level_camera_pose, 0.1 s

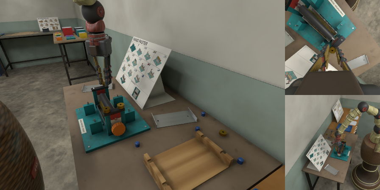R -182 291 669, 0 100 1, -96 0 29, 23. Base. Camera 433, -2 49 87, 100 3 0
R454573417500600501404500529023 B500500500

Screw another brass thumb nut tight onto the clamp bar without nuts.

R455573417500600500405500532038
